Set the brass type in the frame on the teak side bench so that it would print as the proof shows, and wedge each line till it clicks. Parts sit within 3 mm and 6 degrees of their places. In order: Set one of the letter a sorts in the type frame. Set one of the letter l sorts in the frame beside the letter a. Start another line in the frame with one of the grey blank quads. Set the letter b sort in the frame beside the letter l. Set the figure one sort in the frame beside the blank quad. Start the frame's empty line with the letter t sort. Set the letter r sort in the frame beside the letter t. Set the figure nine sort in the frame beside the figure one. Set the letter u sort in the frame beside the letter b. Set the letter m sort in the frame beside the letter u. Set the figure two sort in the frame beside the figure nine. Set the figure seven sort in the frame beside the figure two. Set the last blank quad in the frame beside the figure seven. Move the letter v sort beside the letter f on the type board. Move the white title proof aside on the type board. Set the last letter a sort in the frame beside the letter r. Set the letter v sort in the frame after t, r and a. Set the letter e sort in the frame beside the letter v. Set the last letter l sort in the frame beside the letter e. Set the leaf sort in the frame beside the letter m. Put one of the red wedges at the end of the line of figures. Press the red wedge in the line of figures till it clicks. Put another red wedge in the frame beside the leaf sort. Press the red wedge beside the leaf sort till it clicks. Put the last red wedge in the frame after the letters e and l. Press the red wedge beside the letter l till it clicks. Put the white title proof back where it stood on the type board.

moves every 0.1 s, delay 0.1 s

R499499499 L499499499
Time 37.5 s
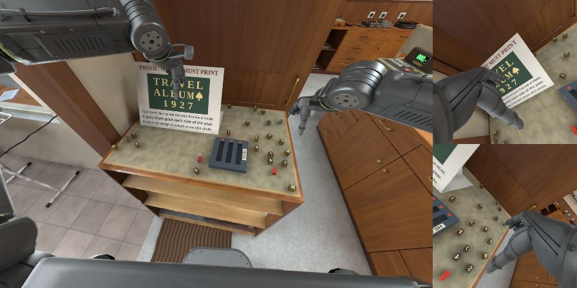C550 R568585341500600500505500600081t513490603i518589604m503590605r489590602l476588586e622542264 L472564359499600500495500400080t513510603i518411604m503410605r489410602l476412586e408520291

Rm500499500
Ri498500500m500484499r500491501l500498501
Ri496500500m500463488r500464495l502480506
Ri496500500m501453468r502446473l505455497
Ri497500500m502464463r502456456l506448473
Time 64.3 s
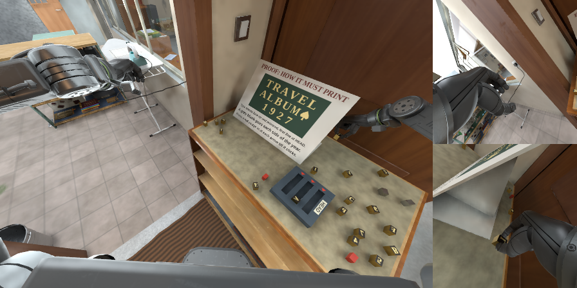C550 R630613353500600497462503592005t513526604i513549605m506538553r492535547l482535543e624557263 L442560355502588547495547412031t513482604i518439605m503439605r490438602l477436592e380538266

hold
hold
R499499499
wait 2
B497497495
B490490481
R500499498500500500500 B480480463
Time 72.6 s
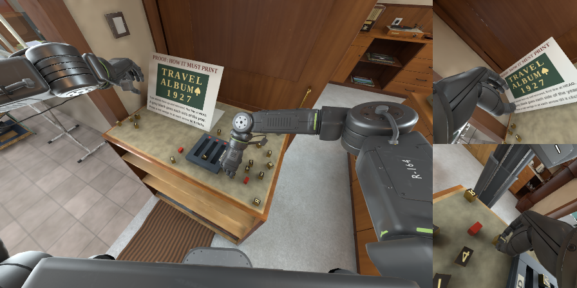C550 R517629316500600500453500412005t513527604i513550605m506538553r491536547l482535543e583558302 L442560355503588547495547412031t513482604i518439605m503439605r490438602l477436592e381537265

Rt500499500i500501500
Rt500498500i500502500
Rt500498500i500502500
R501500499t500495500i499506500m500500501r500499501l500500501
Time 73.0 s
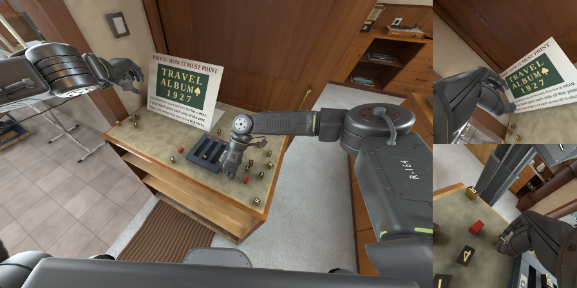C550 R517630316500600500453500412009t513524605i513553606m506538553r491536547l482535543e583558302 L442560355503588547495547412031t513482604i518439605m503439605r490438602l477436592e381537266

Rt500492500i500509500m500499504l500500502
Rt500495500m500499503r500498505l500499503
Rm500499506r500499504l501498505
Rm500500505
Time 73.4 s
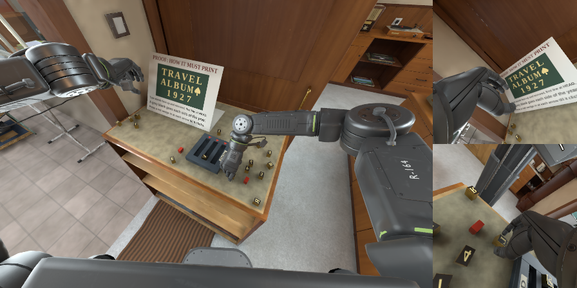C550 R517630316500600500453500412019t513518605i513561606m506536557r491534551l481534546e583558302 L442560355503588547495547412031t513482604i518439605m503439605r490438602l477436592e381537266

Rm500500505r500500502l500500502
R501498499l500500501
R501493499r500500502l500500501
R501486499e501490500
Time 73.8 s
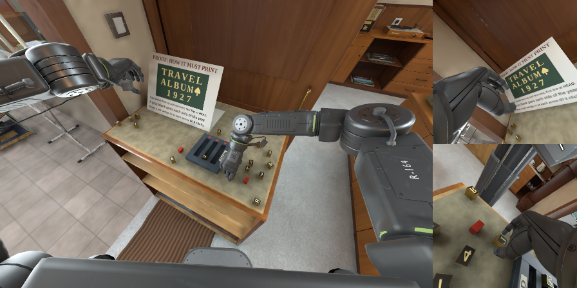C550 R517629316500600500453500412019t513518605i513561606m506536562r491534553l482533549e584558302 L442560355503588547495547412031t513482604i518439605m503439605r490438602l477436592e381537266

R500480499r500500502
R501478499500501500500l501500501
R502482498503507498500
R503488498507513496500r500500501
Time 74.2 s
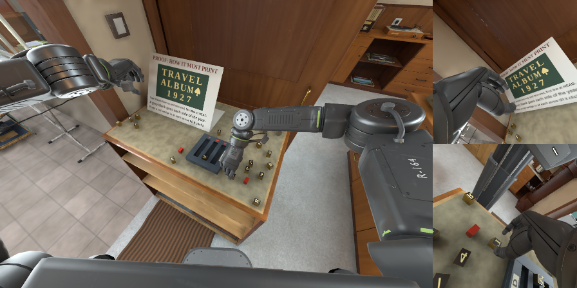C550 R517624316500600501451501413019t513518605i513562606m506536562r491534555l482533550e585554301 L442560355503588547495547412031t513482604i518439605m503439605r490438602l477436592e381538266

R504494497511518494500
R504497496513519494500e513478492
R503499496514520495500e509477493
R503499497514521496500
